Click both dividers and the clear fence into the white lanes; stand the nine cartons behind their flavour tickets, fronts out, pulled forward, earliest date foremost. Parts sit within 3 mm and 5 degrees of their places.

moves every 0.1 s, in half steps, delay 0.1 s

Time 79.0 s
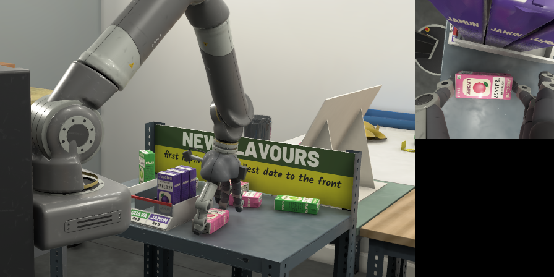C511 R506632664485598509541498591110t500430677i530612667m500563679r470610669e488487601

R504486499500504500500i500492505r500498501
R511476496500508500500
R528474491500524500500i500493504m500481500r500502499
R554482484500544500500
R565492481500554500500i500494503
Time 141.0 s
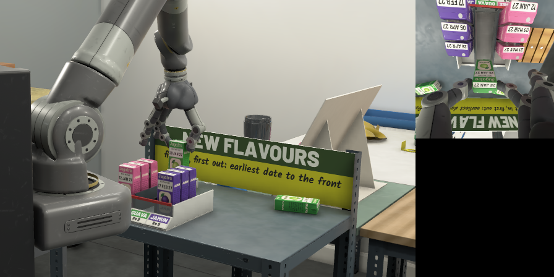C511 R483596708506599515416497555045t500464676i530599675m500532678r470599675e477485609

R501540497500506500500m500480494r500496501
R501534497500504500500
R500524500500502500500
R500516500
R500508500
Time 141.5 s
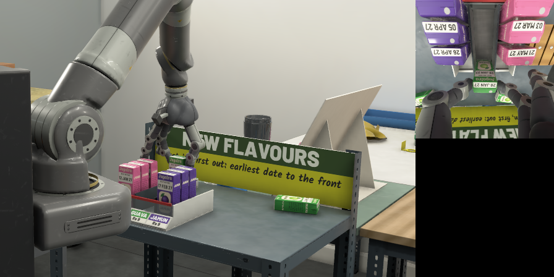C511 R483606708506599514419496558044t500465676i530599675m500532678r470594676e478488613

R500504500
R500504500
hold
hold
R500504500t500507499m500490498
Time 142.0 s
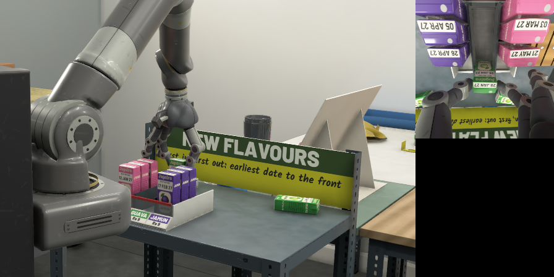C511 R483607708506599514419496558044t500465676i530599675m500532678r470594676e478488613

R500506500t500501500m500499500
Rt500498500m500501500
Rt500497500m500502500
R500502500t500496500m500503500
Rt500492500i500507496m500508500r500509496
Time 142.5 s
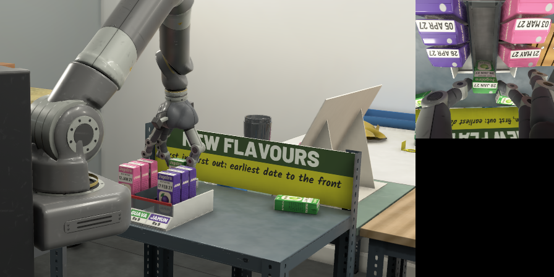C511 R483607708506599514419496558050t500462676i530599675m500535678r470594676e478488613

R500492500t500491500i500514491m500509500r500519490
R500486500t500494500i500515491m500506500r500518490
R497474499i500514490m500503500r500516490
R492462496i500513490r500513490
R470454491501498497500i500510492r500511492
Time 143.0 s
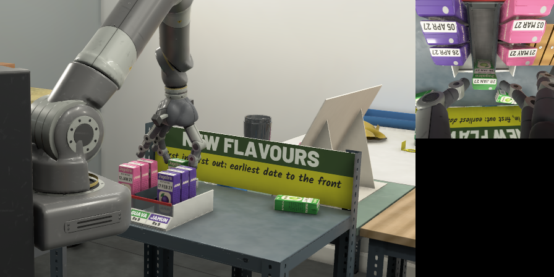C511 R483603708506599514419496558065t500455676i530615665m500543678r470614665e477486611

R442454485503496497500i500507494r500508494
R427468482503494497500
R427486482503494497500r500501499
R441498486503496497500i500503497
R457500491503496497500
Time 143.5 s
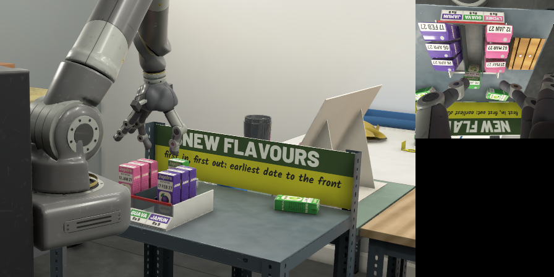C511 R465595704508598518416497554065t500455676i530622660m500543678r470623658e467478605

R472502492r500502498
R482504496
R493506498
R497506499
hold
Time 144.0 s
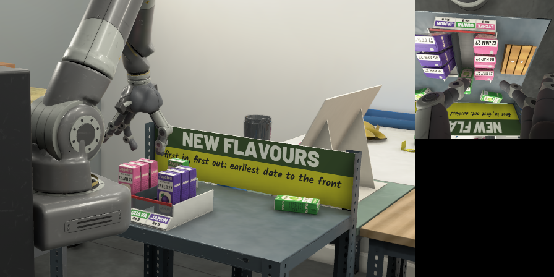C511 R461596703509598519415498553065t500455676i530622659m500543678r470622659e465477605

hold
hold
R501508502
R501518502
R501528502500498500500
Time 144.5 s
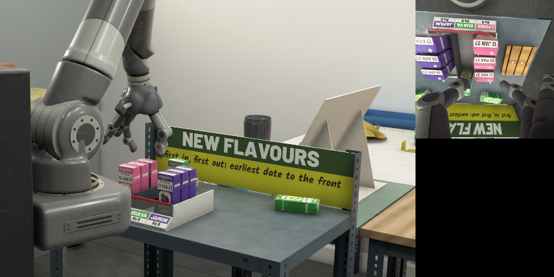C511 R461599703509598519415497553065t500455676i530622659m500543678r470622659e465478606

R501534502
R501536502
R501532502
R500522500
R499514498
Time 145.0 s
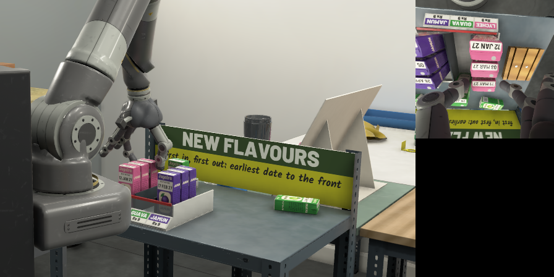C511 R461607703509598519415498552065t500455676i530622659m500543678r470622659e467481611

R499510498
R500506500
hold
hold
Rt500504500i500502498m500496500
Rt500512500m500488500
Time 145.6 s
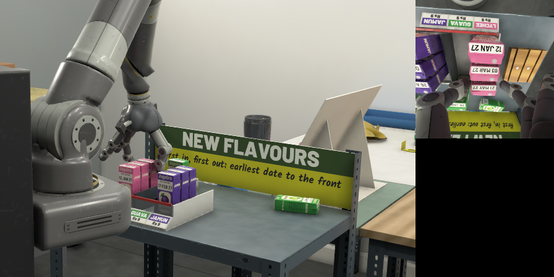C511 R461608703509598519415498552065t500455676i530622659m500543678r470622659e467482611

Rt500512500
Rt500512500i500503497m500488500
Rt500500499i500503497m500500499r500502498
Rt500502499i500500499m500494498r500499500
Rt500505498i500496503m500488496r500495504
Rt500507498i500493505r500492506
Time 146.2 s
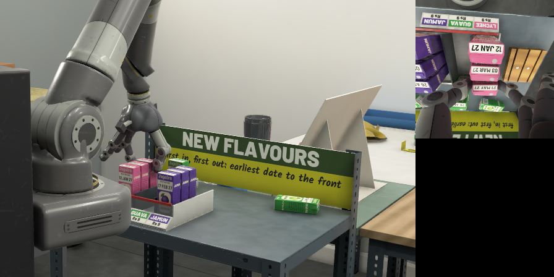C511 R461608703509598519415497553048t500462676i530619662m500534678r470620661e467482611

Rt500511498i500494505m500486497r500493505
Ri500496503r500495503
Rt500511498i500499501r500499501
Ri500498501
Rm500486497r500503498
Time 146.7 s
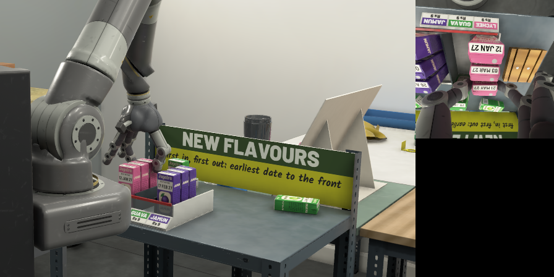C511 R461608703509598519415497552045t500464676i530609670m500533678r470606671e467482611

R500496500
R500494500
R499494498
R501496496
R501498496
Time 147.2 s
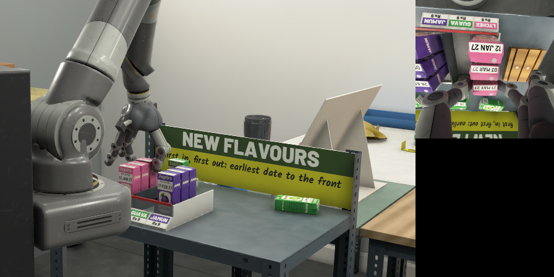C511 R461607703509598519415497552045t500464676i530603673m500533678r470606672e467481611

R499500496500502500500
R499502498
R499504498
R500504500
hold
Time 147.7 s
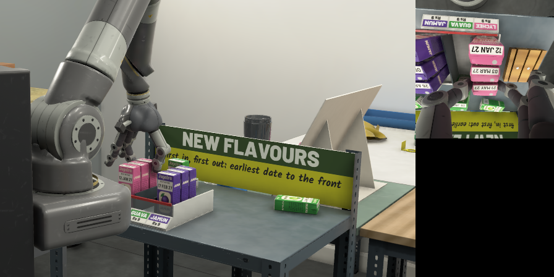C511 R461608703509598519415497553045t500464676i530603673m500533678r470606672e467481611

hold
Rt500505499i500502499m500492498r500501499
R500502500t500501500i500501500m500499500r500501500
Rt500498500m500502500
Rt500497500m500503500r500502499
Rt500496500i500499501m500504500
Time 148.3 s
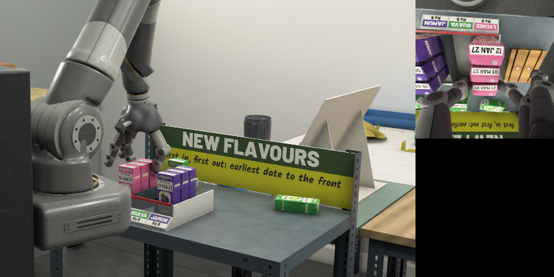C511 R461608702509598519415498553051t500462676i530604673m500535678r470606672e467481611

R500498500t500492500i500506496m500508500r500506496
R499492498t500482500i500513491m500515500r500511492
R499486498t500477500i500511492m500522500r500509493
R500472500t500474500i500511492m500526500r500510493
R500454500t500480500i500510492m500525500r500510492
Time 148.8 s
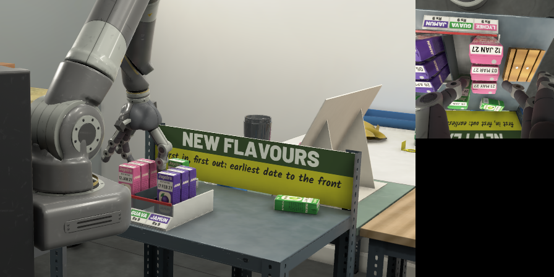C511 R461605702509598519415497553093t500441676i530615665m500556678r470615665e466480610

R502428499t500485500i500509492
R502408499t500490499r500506495
R503396503500506500500i500504497
R504402511501518502500e486482471
R509438527504542507500t500498500
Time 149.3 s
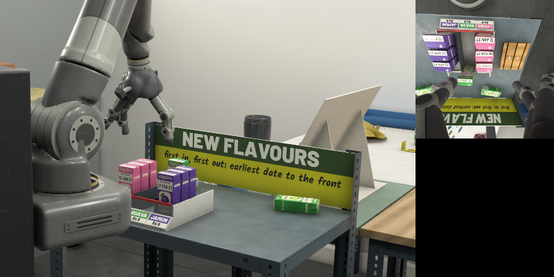C511 R461581703510598519419496558124t500426676i530622659m500573678r470624657e462474600

R515482539508564510500
R515514546508574510500
R515530546508574512500
R514534544510574511500
R516534543512574511500
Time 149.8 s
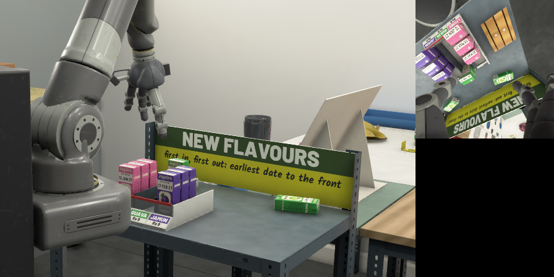C511 R465583715512597519474485595125t500424676i530625657m500573678r470624657e461479610

R514534544514574510500
R514536544514574510500
R516534543514572510500
R516534543514572510500
R516534543515572512500
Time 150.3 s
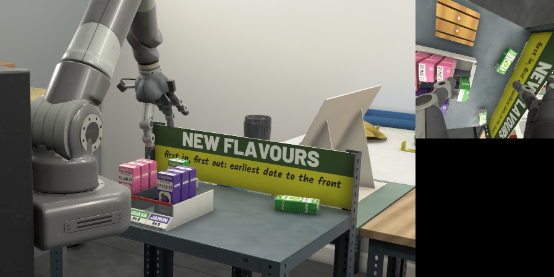C511 R470592727516597520544475586125t500424676i530625657m500573678r470624657e458487622

R514536544515572512500
R516536543516572511500
R514534544516572511500
R514532544516572511500e489538537
R514534544518572511500e489540537
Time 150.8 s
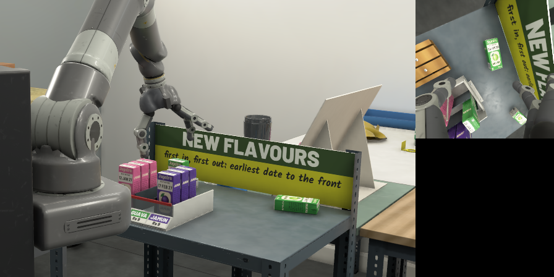C511 R475603741520596521593475525125t500424676i530625657m500573678r470624657e455497634

R516536543518572511500
R516534543519572513500
R514534544519572513500
R514534542519570513500
R516538541521570512500
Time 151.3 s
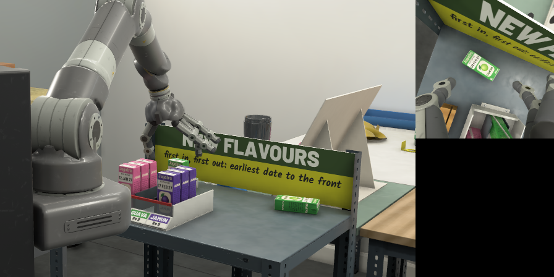C511 R479612751523595522591487462125t500424676i530625657m500573678r470624657e451511645

R515540539520566510500
R509538528513546506500
R505532515508524504500
R502522506505510503500
R503510501
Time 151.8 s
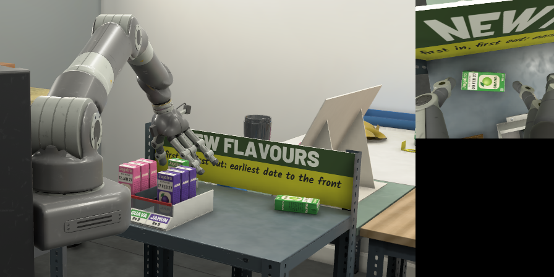C511 R481621758525594522571498429125t500424676i530625657m500573678r470624657e449522651

R500504500
hold
hold
hold
R499510498
R497520499500502500500
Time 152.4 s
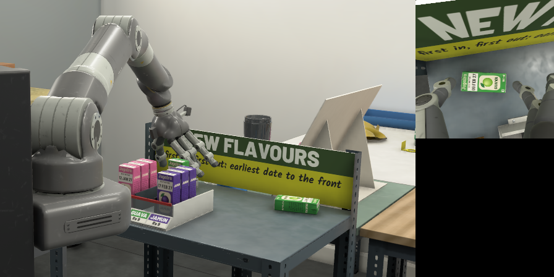C511 R481622758525594523571498430125t500424676i530625657m500573678r470624657e448523651

R497532499
R500536500
R500530500
R500522500
R500514500
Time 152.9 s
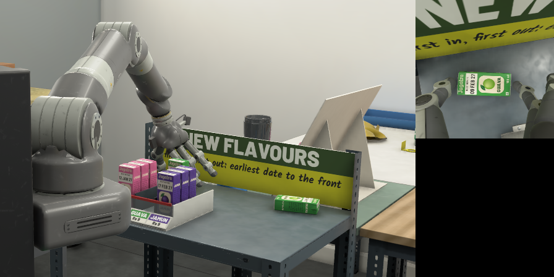C511 R481630758526594522570498429125t500424676i530625657m500573678r470624657e448527653

R500508500
hold
hold
hold
Rt500510500m500492500
Rt500512500m500489500
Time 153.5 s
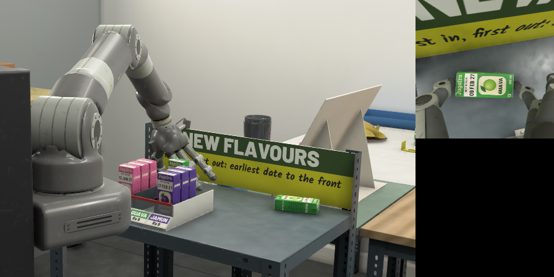C511 R481632758526594523570498429125t500425676i530625657m500573678r470624657e448528653

Rt500511500m500489500
Rt500500501i500499501m500497501
Rt500504501i500493506m500490501r500496503
Rt500509502m500483502r500492507
Rt500510501i500492506r500492507
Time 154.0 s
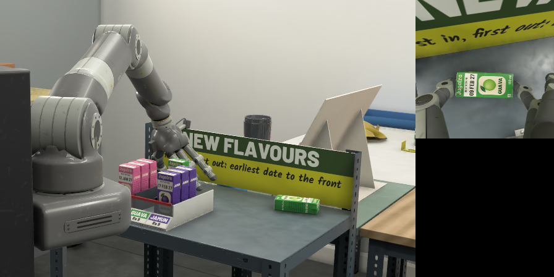C511 R481632758525594523570498429113t500430676i530620661m500566679r470621660e448527653

Rt500513500i500492506m500482500r500492506
R500498500t500513500i500492506r500492506
R500494500i500492505r500492505
R503484497500498500500i500492505r500492505
R510470491498494501500i500492505r500492505
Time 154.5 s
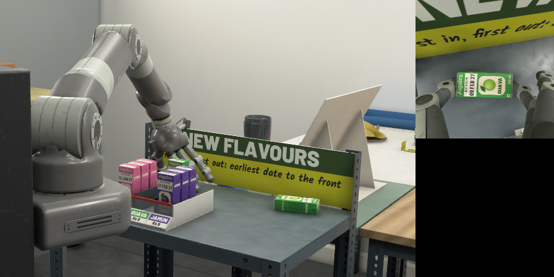C511 R481630758525594523571498430110t500432676i530608669m500565679r470608670e448526653

R523466475496480501500i500492505r500492505
R544470454492458503500i500492505r500493504e563444467
R561474436489444506500i500492504e589440452
R571474428489436506500e599446442
R570476426493432504500r500498501
